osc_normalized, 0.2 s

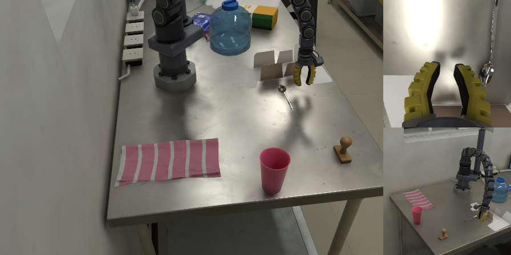R 426 200 47, 15 -14 -98, -72 -69 -1, 21. Camera 827 -797 791, -51 53 -68, 76 64 -7

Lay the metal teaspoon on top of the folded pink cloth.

[0.000, 0.000, 0.000, 0.000, 0.000, 0.000, 0.57]
